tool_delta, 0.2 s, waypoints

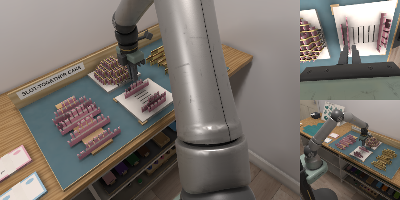R -102 488 653, 0 100 0, 65 0 -76, 9. Base. Camera 600, -5 69 72, 100 8 0

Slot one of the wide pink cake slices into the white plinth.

R461519481500500499501 B500500500
